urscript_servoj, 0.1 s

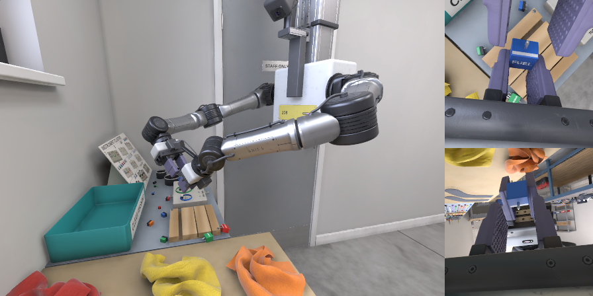R joints 73 6 -71 40 111 -80 -84, 650 19 1077, -24 67 -71, -94 -34 0, 33. L joints 78 29 -99 77 108 -33 -36, 637 53 1034, 24 -66 -71, -94 -34 1, 23. Torso joints 472. Base. Camera 838 639 1292, -48 -85 -22, -87 50 -1
servoj([1.2693, 0.1036, -1.2446, 0.6988, 1.9371, -1.3905, -1.4574]) # right
rq_move(166) # right
servoj([1.3602, 0.5011, -1.7246, 1.3491, 1.8926, -0.5781, -0.6277]) # left
rq_move(193) # left
set_torso([0.472])
set_base([0.000, 0.000, 0.0000])

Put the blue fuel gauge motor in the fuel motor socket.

servoj([1.2679, 0.1102, -1.2442, 0.7078, 1.9363, -1.3888, -1.4541]) # right
servoj([1.3605, 0.4990, -1.7258, 1.3496, 1.8913, -0.5768, -0.6245]) # left
rq_move(255) # left
set_base([0.003, 0.006, 0.0737])
